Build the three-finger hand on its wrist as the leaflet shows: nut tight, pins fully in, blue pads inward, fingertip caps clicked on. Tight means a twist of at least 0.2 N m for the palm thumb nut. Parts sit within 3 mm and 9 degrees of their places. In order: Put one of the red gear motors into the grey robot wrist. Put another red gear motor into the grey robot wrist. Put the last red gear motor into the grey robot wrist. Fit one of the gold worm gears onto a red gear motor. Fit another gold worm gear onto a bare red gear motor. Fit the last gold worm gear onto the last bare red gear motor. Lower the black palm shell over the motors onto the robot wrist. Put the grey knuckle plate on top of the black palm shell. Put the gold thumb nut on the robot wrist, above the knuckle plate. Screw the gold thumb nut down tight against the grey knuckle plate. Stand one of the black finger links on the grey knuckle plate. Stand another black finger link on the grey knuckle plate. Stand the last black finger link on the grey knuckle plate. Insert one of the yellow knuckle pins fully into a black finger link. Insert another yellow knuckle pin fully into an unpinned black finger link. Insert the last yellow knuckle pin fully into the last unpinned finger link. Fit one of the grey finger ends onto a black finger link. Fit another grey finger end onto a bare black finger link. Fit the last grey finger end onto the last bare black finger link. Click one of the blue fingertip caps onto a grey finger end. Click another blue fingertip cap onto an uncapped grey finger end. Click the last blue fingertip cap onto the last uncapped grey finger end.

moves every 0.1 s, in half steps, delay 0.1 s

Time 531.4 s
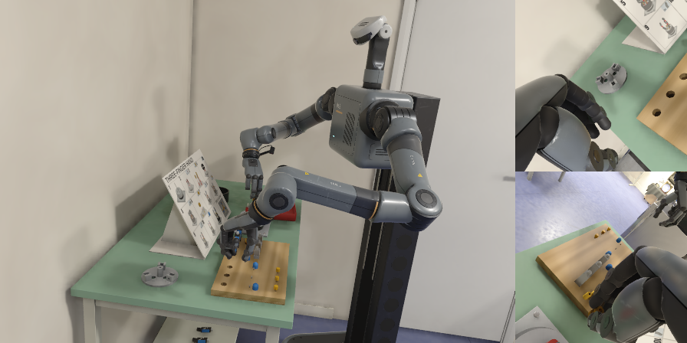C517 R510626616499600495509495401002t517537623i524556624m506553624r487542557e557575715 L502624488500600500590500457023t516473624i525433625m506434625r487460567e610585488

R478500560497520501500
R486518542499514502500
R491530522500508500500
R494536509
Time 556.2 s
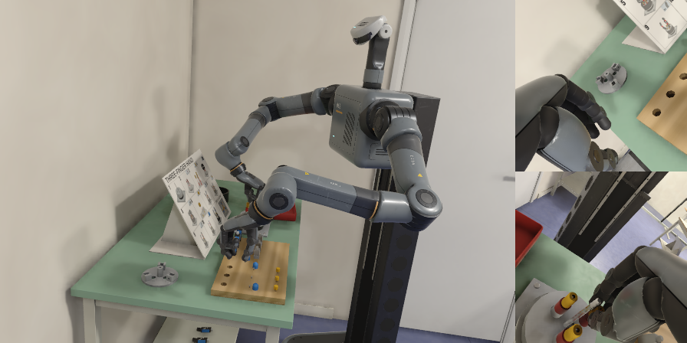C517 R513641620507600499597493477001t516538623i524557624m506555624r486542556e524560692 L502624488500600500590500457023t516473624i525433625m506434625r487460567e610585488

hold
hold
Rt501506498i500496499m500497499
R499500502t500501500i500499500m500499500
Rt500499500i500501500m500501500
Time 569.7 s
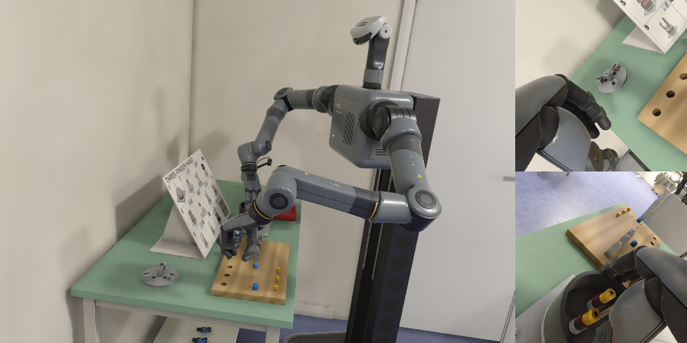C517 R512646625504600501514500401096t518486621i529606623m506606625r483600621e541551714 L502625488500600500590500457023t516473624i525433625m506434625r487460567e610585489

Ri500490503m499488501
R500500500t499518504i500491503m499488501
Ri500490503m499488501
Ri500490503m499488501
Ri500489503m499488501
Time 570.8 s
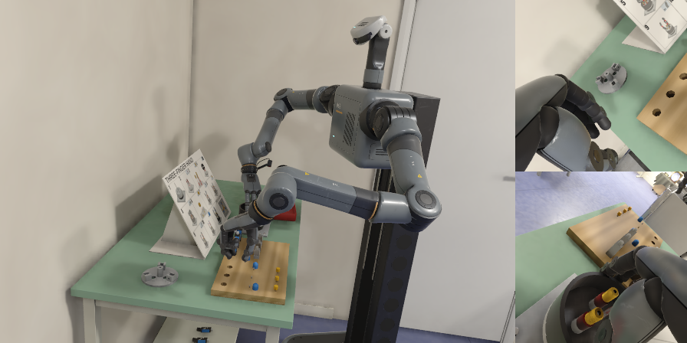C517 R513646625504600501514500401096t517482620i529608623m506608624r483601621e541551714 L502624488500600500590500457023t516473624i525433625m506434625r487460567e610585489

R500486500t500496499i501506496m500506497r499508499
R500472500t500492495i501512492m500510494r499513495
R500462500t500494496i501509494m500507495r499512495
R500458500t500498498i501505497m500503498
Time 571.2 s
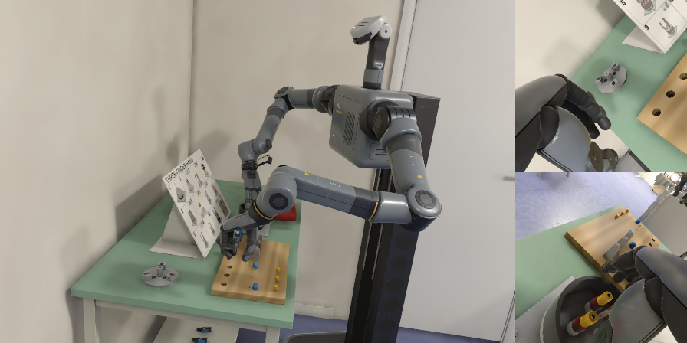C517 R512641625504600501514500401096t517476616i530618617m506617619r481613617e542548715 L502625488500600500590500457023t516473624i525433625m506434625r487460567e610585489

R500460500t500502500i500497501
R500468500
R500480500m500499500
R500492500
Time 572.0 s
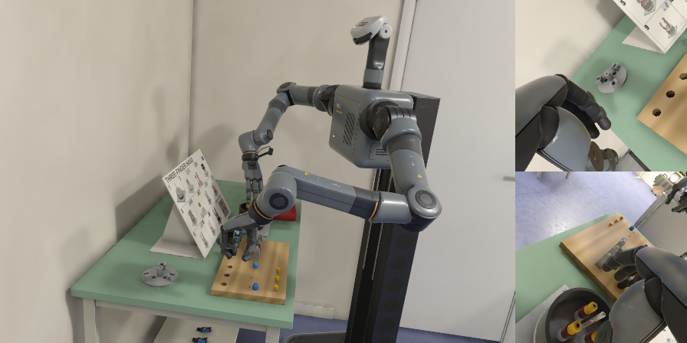C517 R512633625504600501514500401096t517478617i530615618m506616619r481616616e544544716 L501625489500600500590500457024t516473624i525433625m506433625r487460567e610586489

R490470524 L460514525
R484466539 L443520535
R477468558499500502500 L428526546
R473474573 L416530553
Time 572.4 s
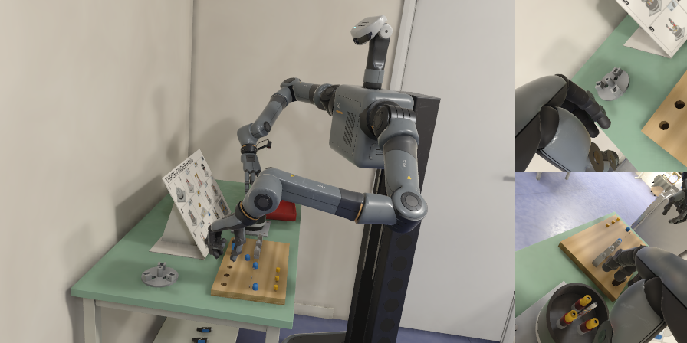C517 R509626633503600501514500401096t517478617i530615618m506616619r481616616e549537719 L490629496500600500590500457027t516475624i525431625m506432625r487460567e599588492

R470484587 L413530556
R467494594500500500500 L411530555
R464500595499500502500 L411532555
R464502595 L411532555499498502500
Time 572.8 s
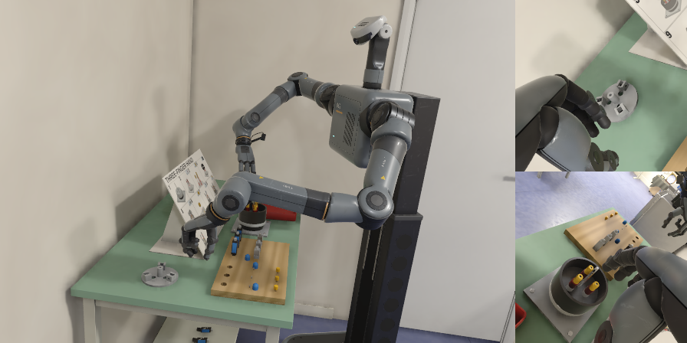C517 R502624652501600500514500401096t517478617i530615618m506616619r481616616e555532722 L471636507501600500590500457027t516475624i525431625m506432625r487460567e580590499

R464502595 L411532555
R467502594502500501500 L412532553
R469500582e503490499 L422530549
R474500569 L434524540
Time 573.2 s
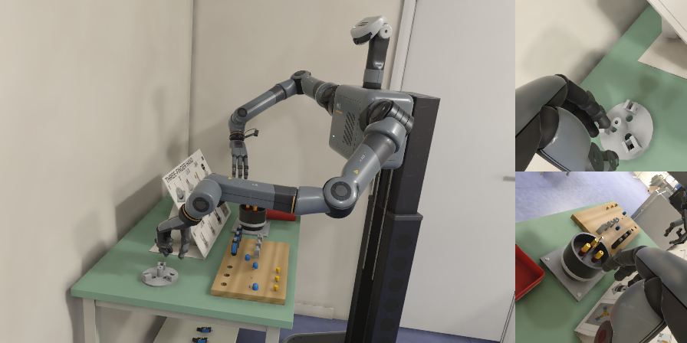C517 R495624672501600500514500401096t517478617i530615618m506616619r481616616e557530723 L452643519501600500590499457027t516475624i525431625m506432625r487460567e562588511

R483498547499500502500 L452516528
R493500529 L472510517
R497500514 L489504506
L497502501
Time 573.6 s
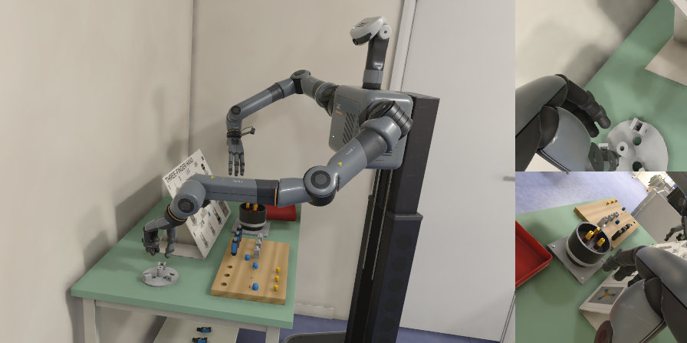C517 R492624680500600499514499401096t517478617i530615618m506616619r481616616e557530723 L445646523501600500590500457027t516475624i525431625m506432625r487460567e554584518

hold
L500500500
hold
hold
L500508500
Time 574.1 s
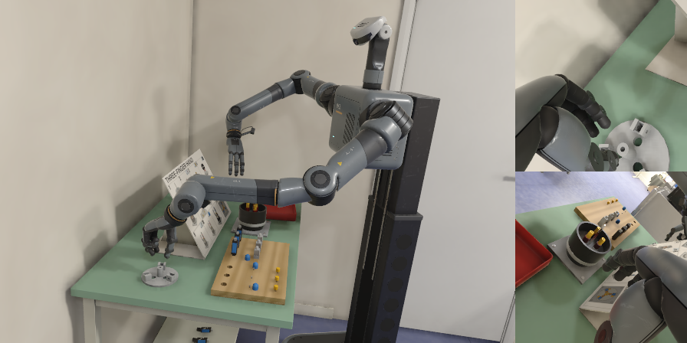C517 R492624679500600499514499401096t517478617i530615618m506616619r481616616e557530723 L445646523500600500591500457027t516475624i525431625m506432625r487460567e554584518

L500518500
L501530503
L501540503
L499544502
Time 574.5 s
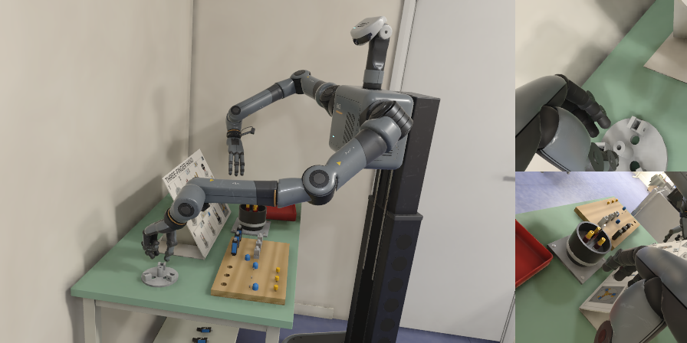C517 R492624679500600499514500401096t517478617i530615618m506616619r481616616e557530723 L445650523500600500590500457027t516475624i525431625m506432625r487460567e552585520

L499542502
L500530500
L500518500
L501508498
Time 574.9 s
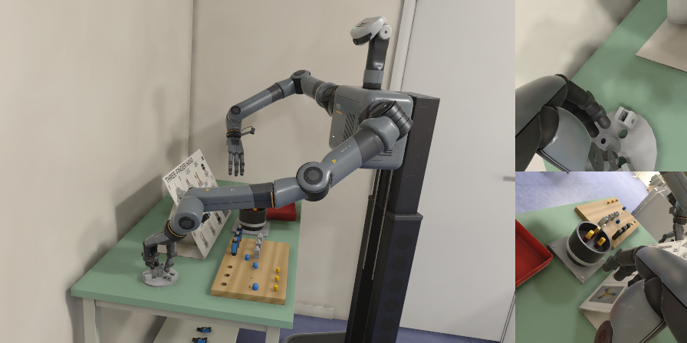C517 R492624679500600499514500401096t517478617i530615618m506616619r481616616e557530723 L445658524500600500590500457027t516475624i525431625m506432625r487460567e549583524

hold
L500500500
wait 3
Lt500494500i500505500m500505500
hold
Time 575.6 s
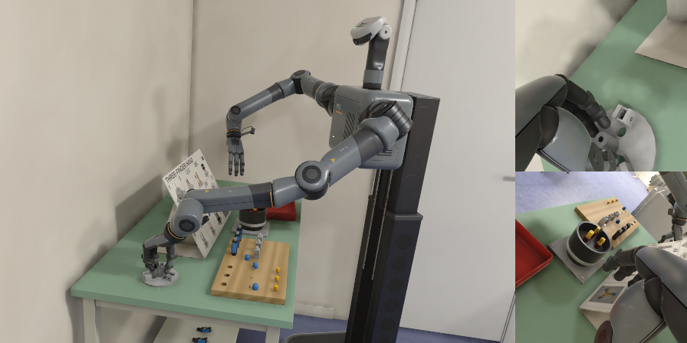C517 R492624679500600499514500401096t517478617i530615618m506616619r481616616e557530723 L445659524500600500590500457027t516475624i525432625m506432625r487460567e549583524

Li500505500m500505500
Lt500495500i499505500m500505500
Lt500496500i500505500m500505500
Lt500496500i499505500m500505500
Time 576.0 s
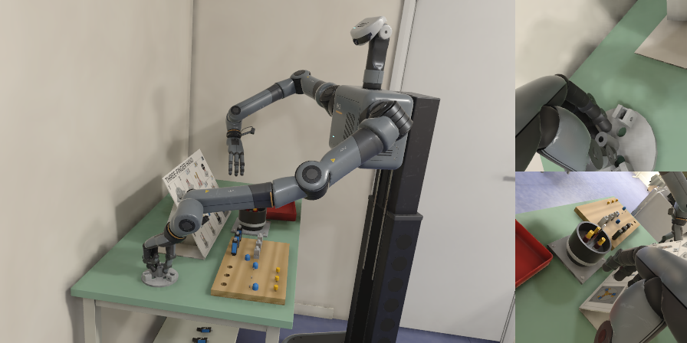C517 R492624679500600499514499401096t517478617i530615618m506616619r481616616e557530723 L445659524500600500590500457013t516468624i525438625m506439625r487460567e549583524

Lt501500500i499506500m500501500
Lt501488496i500506498m500505497r500500499
Lt503476491i499510496m500510495r500500497
Lt503474490i499510495m500510495
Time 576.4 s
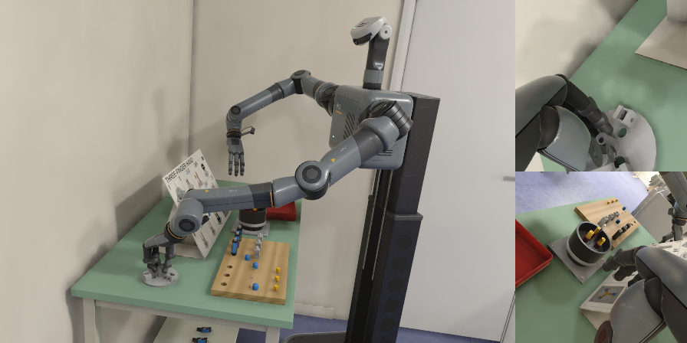C517 R492624679500600499514499401096t517478617i530615618m506616619r481616616e557530723 L445659524500600500590500457009t516467624i525441625m506441624r487460566e549583524

Lt503478492r500500497
Lt503478492i499512496m500510496r500500497
Lt503478491m500511495r500500497
Lt503477491i499512495r500500497
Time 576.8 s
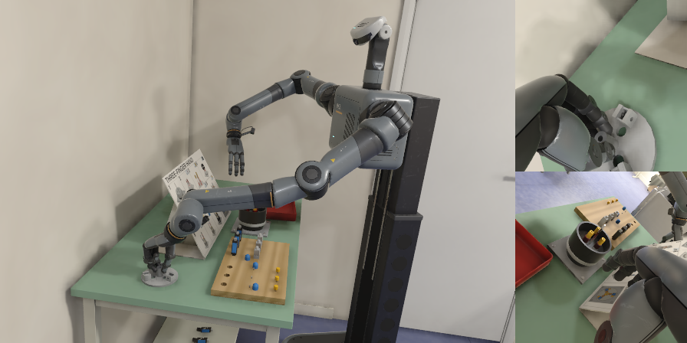C517 R492624679500600499514499401096t517478617i530615618m506616619r481616616e557530723 L445659524500600500591500457007t516465623i525441625m506441624r487460562e549583524

Li499513495r500500497
L500496500t503476490m500512495
L502490501t504475490i499513495r500499498
L501478503t504474489m500512494r500499498
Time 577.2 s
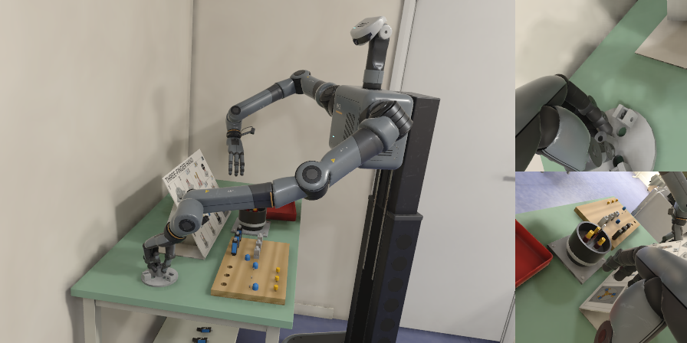C517 R492624679500600499514500401096t517478617i530615618m506616619r481616616e557530723 L445658524500600500591500457007t516465623i525441625m506441624r487460559e550584524

L505462504i499514494m500513493
L509442510500504500500r500499499
L514426519500508500500t505471487i499516494m500514493
L519412529500510500500t505470486r500499499
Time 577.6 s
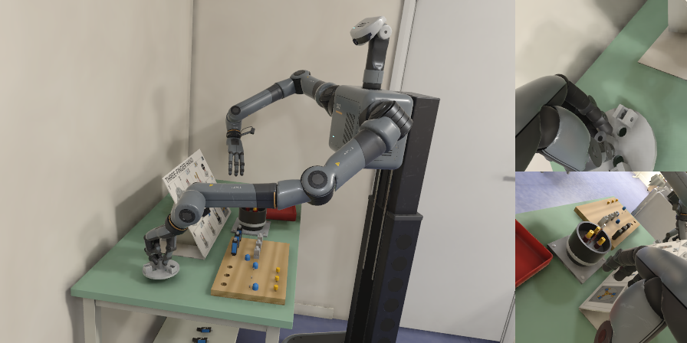C517 R492624679500600499514499401096t517478617i530615618m506616619r481616616e557530723 L446649525500600500590500456007t516465623i525441624m506441624r487458557e555586518

L526404538500512500500
L529398542500514500500i499516493m500515492
L529396542501514498500
L530400542501514498500
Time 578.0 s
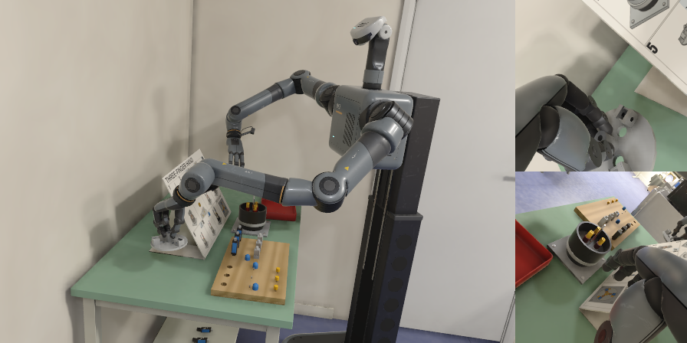C517 R492624679500600499514499401096t517478617i530615618m506616619r481616616e557530723 L451628533499600499585500448006t516464623i525441625m506441624r486457556e560587511

L530402544501516498500
L534414550501516498500
L540430561500516500500e504490491
L549456571501514498500
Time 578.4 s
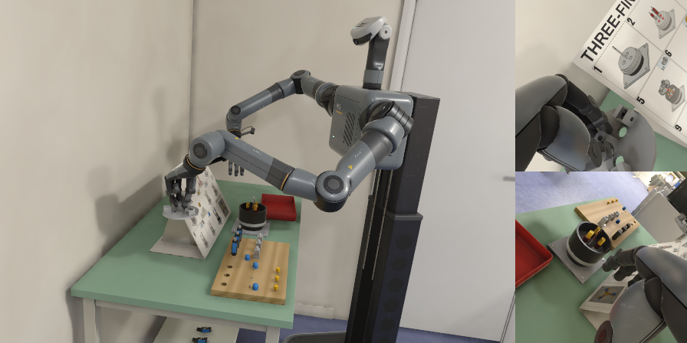C517 R492624679500600499514499401096t517478617i530615618m506616619r481616616e557530723 L458609543499600499579500439006t516464623i525441625m506441624r486457556e561585509

L557476583501514498500
L561490591503516499500
L562496594502516501500
L564500592500514500500
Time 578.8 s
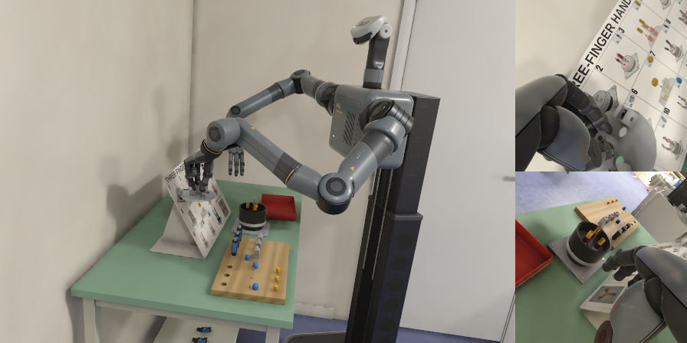C517 R492624679500600499514499401096t517478617i530615618m506616619r481616616e557530723 L470604561499600500572501431006t516464623i525441625m506441624r486457556e564588510

L564500592501514498500
L563498594501514498500
L563500594500514500500
L563500594500516500500
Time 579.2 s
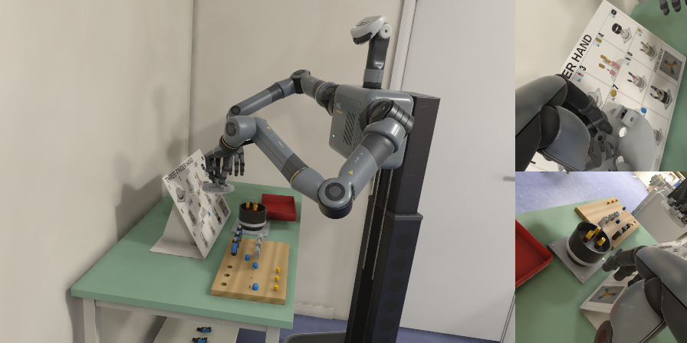C517 R492624679500600500514500401096t517478617i530615618m506616619r481616616e557530723 L484604582499600499565500424006t516464623i525441625m506441624r486457556e565592515

L562500594501516498500
L562500594501514498500
L564500592500514500500
L561506589502514501500
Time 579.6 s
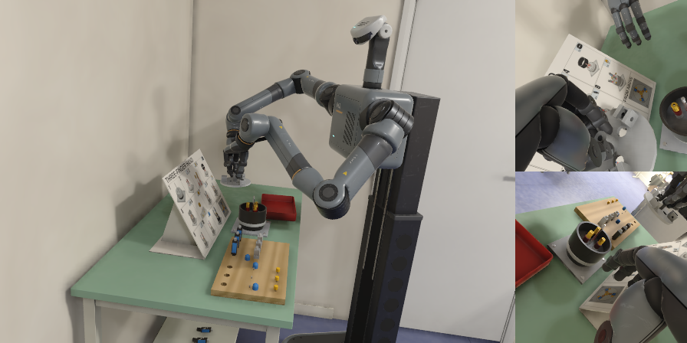C517 R492624679500600500514500401096t517478617i530615618m506616619r481616616e557530723 L497605602499600499556500417006t516464623i525441625m506441624r486457556e563595522

L555518582503514499500
L549536571503514499500
L540554557500514500500
L529564542500512500500
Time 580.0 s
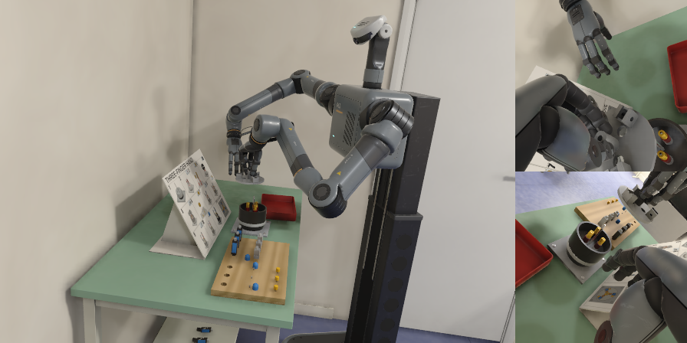C517 R492624680500600499514500401096t517478617i530615618m506616619r481616616e557530723 L508610619499600500547500412006t516464623i525441625m506441624r486457556e563598528

L518562525502508501500
L508550512502504501500
L503532503
L502516501
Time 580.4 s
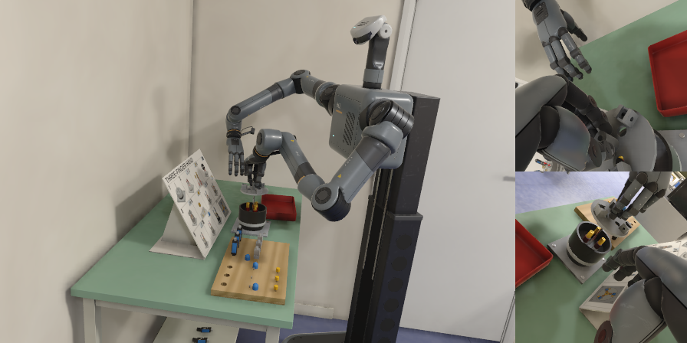C517 R492624679500600499514500401096t517478617i530615618m506616619r481616616e557530723 L512623624499600500542500409006t516464623i525441625m506441624r486457556e567600529

hold
hold
hold
L501502498501500503500
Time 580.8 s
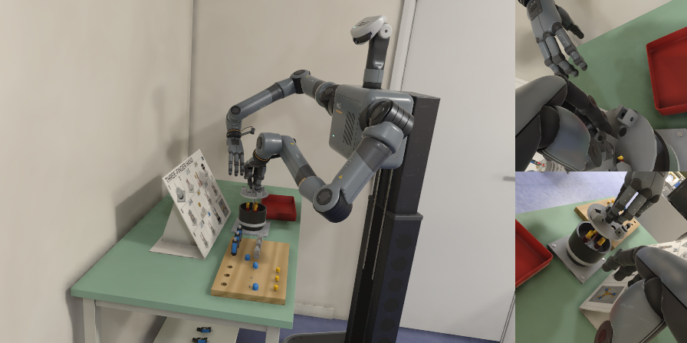C517 R492624680500600499514499401096t517478617i530615618m506616619r481616616e557530723 L512624624499600500542501409006t516464623i525441625m506441624r486457556e567601529

L501504496502498505500
L503506497504498506500
L503506497504498506500
L503506499
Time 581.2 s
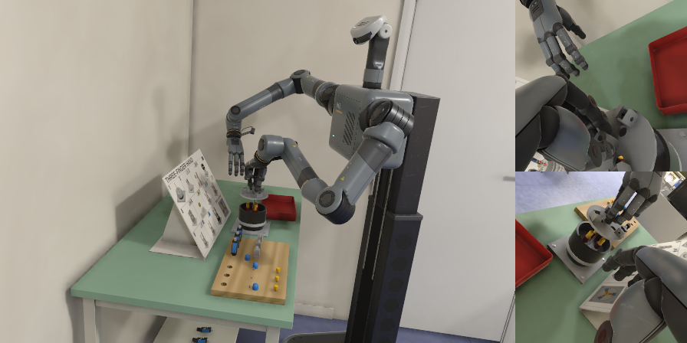C517 R492624679500600499514499401096t517478617i530615618m506616619r481616616e557530723 L512625624495600502543504410006t516464623i525441625m506441624r486457556e570602527

L499506502
L499506502t505471487i499517493
L500506500
hold
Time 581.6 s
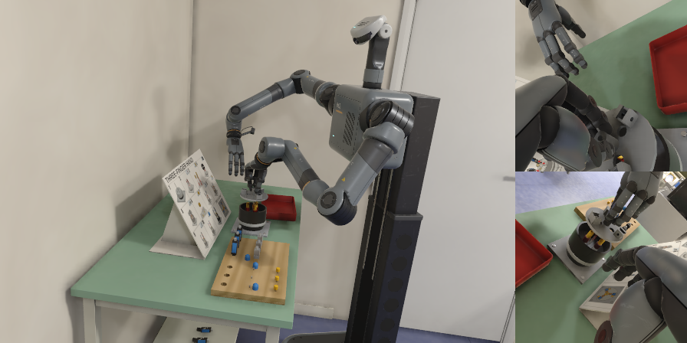C517 R492624680500600499514499401096t517478617i530615618m506616619r481616616e557530723 L512626624495600503543505410006t516464623i525441625m506441624r486457556e570602528

hold
hold
L500504500
L500510500
L502516501
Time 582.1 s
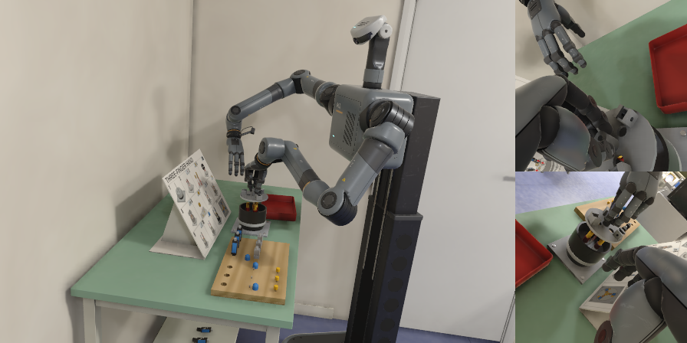C517 R492624679500600499514499401096t517478617i530615618m506616619r481616616e557530723 L512627624495600502543504410006t516464623i525441625m506441624r486457556e571602527

L503520499
L501520498
L500514500
L500506500
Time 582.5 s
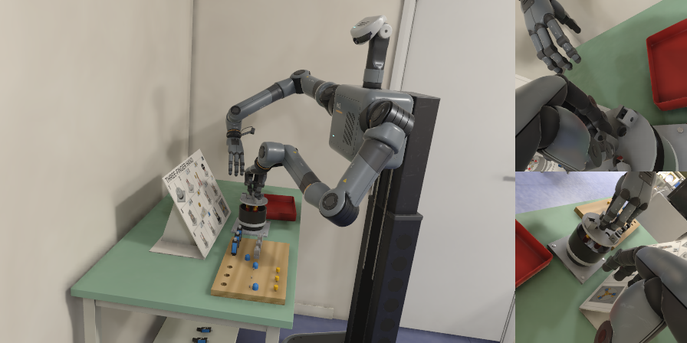C517 R492624679500600499514499401096t517478617i530615618m506616619r481616616e557530723 L512631624495600502543504410006t516464623i525441625m506441624r486457556e572603527

hold
hold
L500502500
L500504500
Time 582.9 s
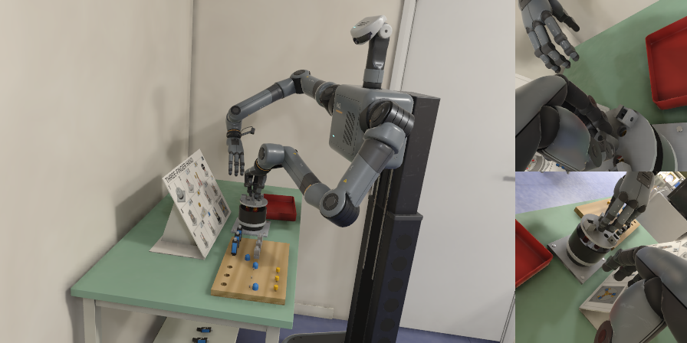C517 R492624679500600499514499401096t517478617i530615618m506616619r481616616e557530723 L512632624495600502543505410006t516464623i525441625m506441624r486457556e572603527

L500504500
L502504501499498502500
L502504501
L502504501500500500500
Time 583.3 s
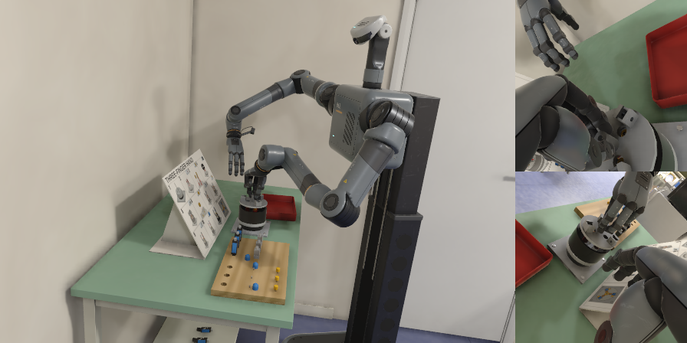C517 R492624679500600499514499401096t517478617i530615618m506616619r481616616e557530723 L512633624494600502544505410006t516464623i525441625m506441624r486457556e573603527

L500506500
L500506500
L500504500
hold
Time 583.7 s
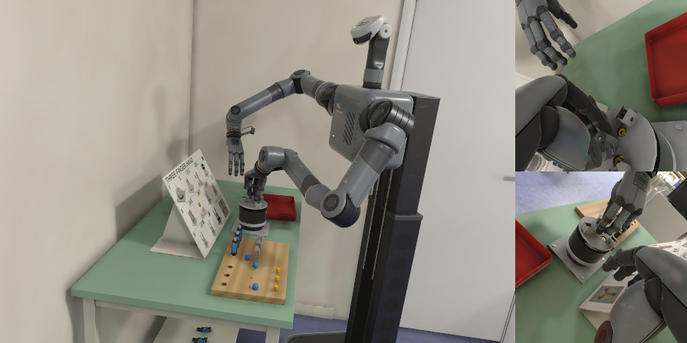C517 R492624679500600499514499401096t517478617i530615618m506616619r481616616e557530723 L512634624494600502544504410006t516464623i525441625m506441624r486457556e573604528

hold
L500504500
L500512500
L500514500
L500512500
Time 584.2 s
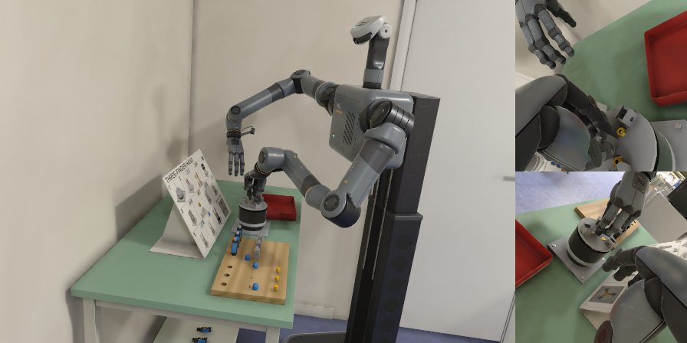C517 R492624679500600499514499401096t517478617i530615618m506616619r481616616e557530723 L512636624494600502544504410006t516464623i525441625m506441624r486457556e573604528

L500508500
hold
hold
Lt503485495i499509497m500508496
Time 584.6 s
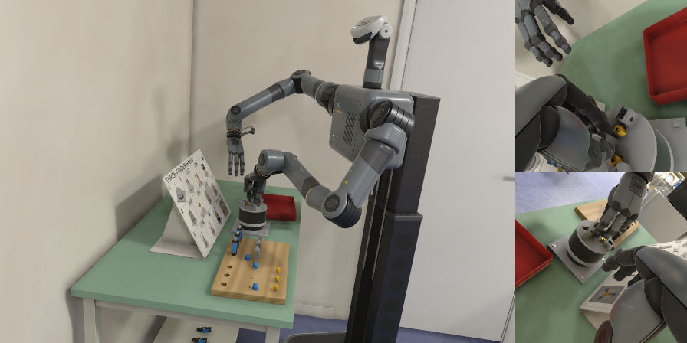C517 R492624679500600499514500401096t517478617i530615618m506616619r481616616e557530723 L512637624494600502544505410007t516465623i525441625m506441624r486457556e574604528

Lt500501500i500501500m500501500
Li500499500m500499500
Lt500501500i500498500m500498500
Lt500501500i500498500m500498500
Lt500502500i500497500m500497500
Lt500507500i501493500m500493500r500501504
Lt501507500m500493500r500501505
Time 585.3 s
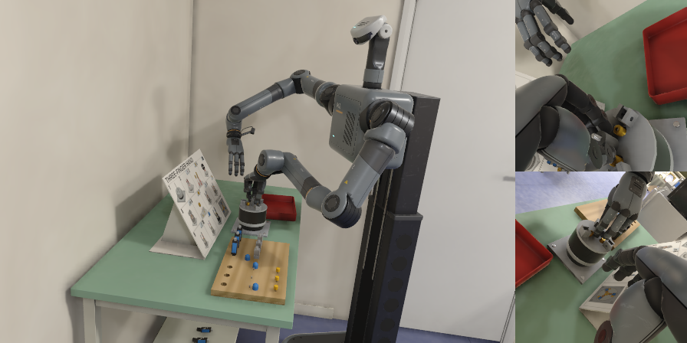C517 R492624679500600499514499401096t517478617i530615618m506616619r481616616e557530723 L512638624494600502544504410014t516468623i525437625m506437625r486457556e574604528

Lt501507500i500497500m500496500r500500506
Lr500501506
Lt501503500m500501500
Lr500501503
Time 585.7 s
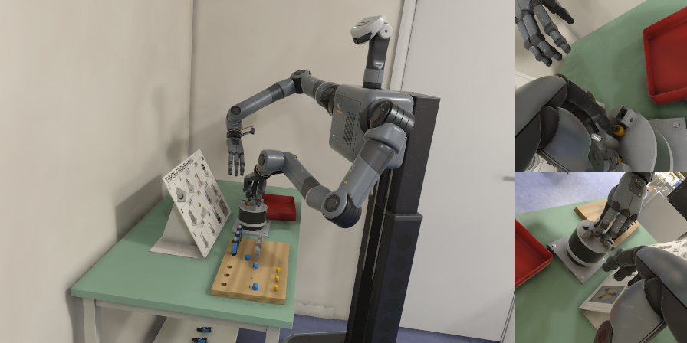C517 R492624679500600499514499401096t517478617i530615618m506616619r481616616e557530723 L512638624494600502544504410025t517474623i525433625m506432625r487459564e574604528

Lr500501502
Lt500501501
L501496498r500500501
L501490498
L501480498
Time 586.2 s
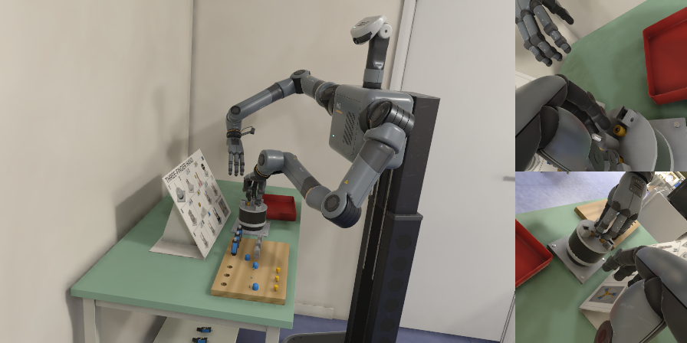C517 R492624680500600499514499401096t517478617i530615618m506616619r481616616e557530723 L512637624494600502544504410025t517474624i525433625m506433625r487460567e573604528

L500470500t499500500
L500470500t500499500
L500476500
L502486501
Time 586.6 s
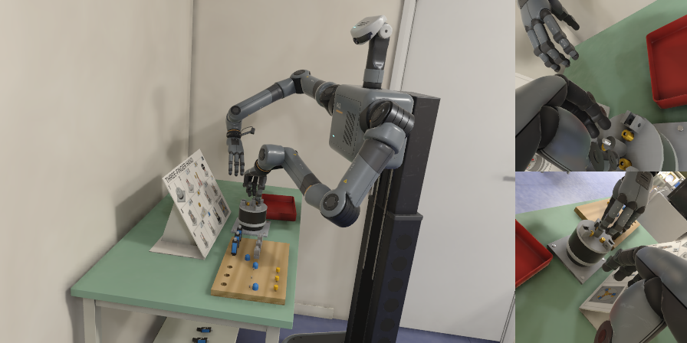C517 R492624679500600499514500401096t517478617i530615618m506616619r481616616e557530723 L512632624494600502544505410025t517475624i525433625m506433625r487460567e572603527

Lt500499500
L500498500
hold
hold
hold
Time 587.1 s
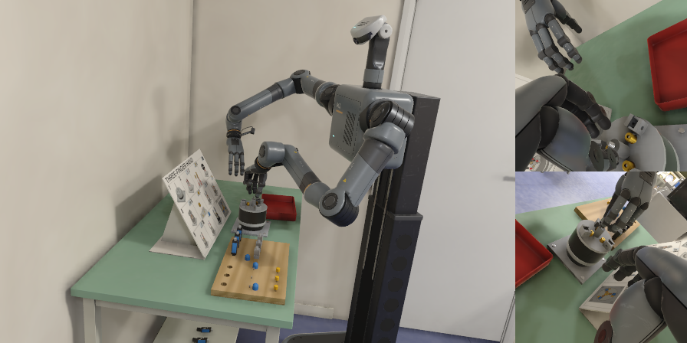C517 R492624679500600499514499401096t517478617i530615618m506616619r481616616e557530723 L512630624494600502544505410024t517473624i525433625m506433625r487460567e571603527

hold
Rt500502502i500498502m500499501r501492502
Rt500505504i499495504m500496503r504459501
Rt500508504i499490505m500493504r506434480
Rt500507503i499493503m500493504r505438454
Rm500495503r502466452
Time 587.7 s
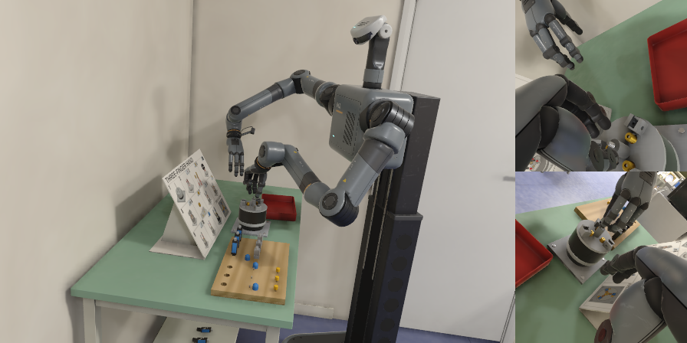C517 R492624679500600499514499401096t517485621i529606623m506610623r487550597e557530723 L512630624494600502544505410024t517473624i525433625m506433625r487460567e571603528

Rt500502501
hold
Rr500500497
hold
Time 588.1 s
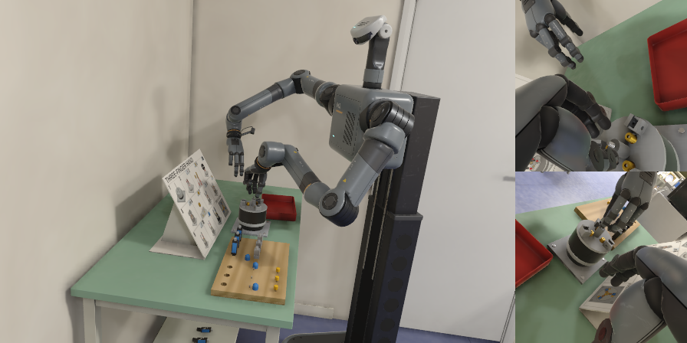C517 R492624679500600499514499401096t517487622i529606623m506607625r487540567e557530723 L512630624494600502544505410024t517473624i525433625m506433625r487460567e571603528

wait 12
R500494500t500510502i499491502m500496500 L501492498
R500486500t500515502i499486502m500491500 L500484496
R500474500t500517501i498484501m500489500 L498474484
R500464500t500512500i499488500m500489500 L496466468
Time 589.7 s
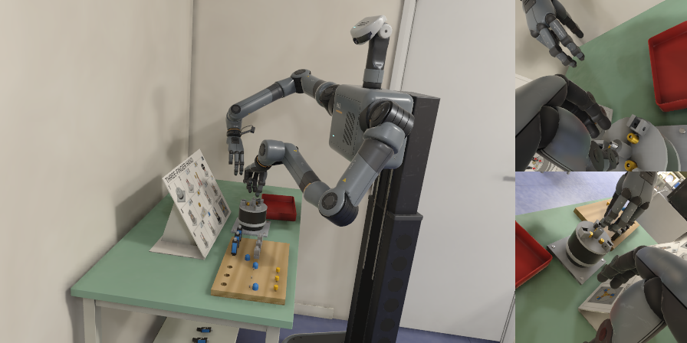C517 R492622680500600499514500401078t517501624i528593625m506599625r487540567e558529723 L512627623494600502544505410024t517473624i525433625m506433625r487460567e571602526

R498452499t500511500i499489500m500489500 L493466448499500497500
R499446497t500510500i499488500m500488500 L490470429
R496448499500504500500t500510500i499490500m500488500 L488482411e524488445
R488458502501508498500t500505500i500495500m500488500 L488492400e533488440
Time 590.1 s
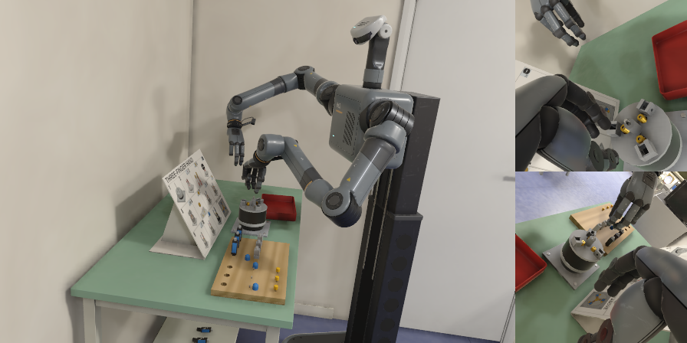C517 R492611680500600500513500401051t517514624i526578625m506585625r487540567e561524723 L510621608495600502544504410024t517473624i525433625m506433625r487460567e573599517

R473478502501516498500t500503500i500498500m500495500 L487498398499500497500e535482439
R457502504500526500500t500498500 L485500397e535476441
R439530508500540500500t500504499i500496499m500498499r500500499 L483502396e536474443
R425552509502548501500t500501500i500499500m500497500r500500499 L483502396499502497500e534472447
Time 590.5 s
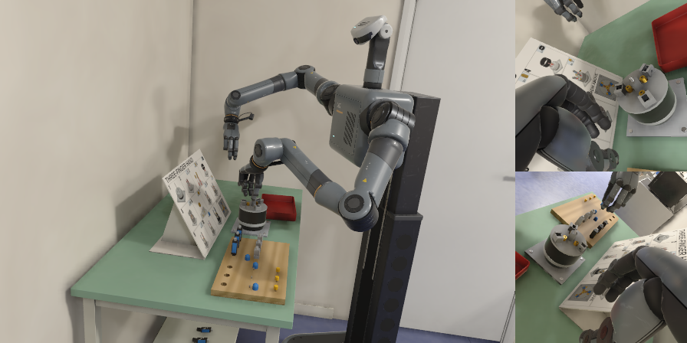C517 R483610681500600500493500400045t517516624i526576625m506579625r487540567e559526722 L507621586496600502544503410024t517473624i525433625m506433625r487460567e582595504

R417562508502552501500t500504500i500498500m500497500 L484502395e532470452
R415564509501554503500t500510499i500496500m500494499r500500498 L484502395497500497500e530470456
R415564509501556503500t499500500i500501500m500499500r500500501 L486500395
R415564509501556503500m500501500r500500501 L486500395
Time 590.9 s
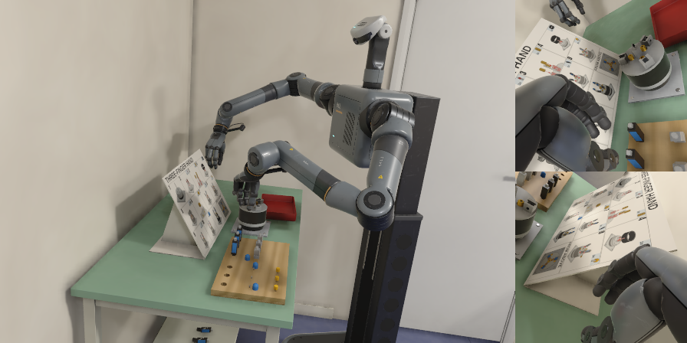C517 R465624682501600500455500411034t517523623i526573624m506573624r487540565e550535720 L504621563497600501544502410024t517473624i525433625m506433625r487460567e589589494

R415564509501556503500 L485502397499500497500
R413564508501556503500 L485502397
R413566508503556503500 L484500395499500497500
R415564509503554503500 L484500395
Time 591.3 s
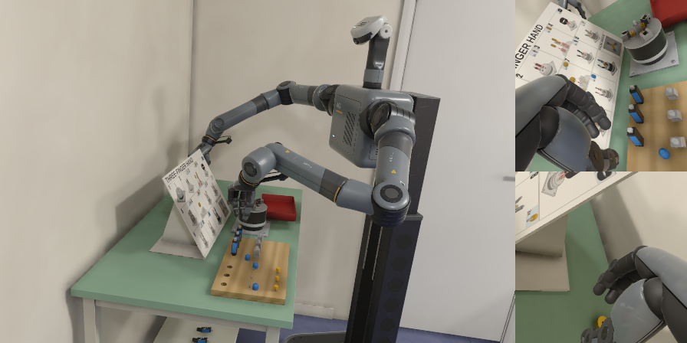C517 R446638684501600500423501436041t516518623i526576625m506576624r487540567e539545713 L501621540498600501544501410024t517473624i525433625m506433625r487460567e593582488

R424556506501548503500e444534447 L485504397499500497500
R435548506501540503500e451526446 L486506402
R453534505503530503500e463520457 L489508416
R471520503503520503500 L491512432498500499500
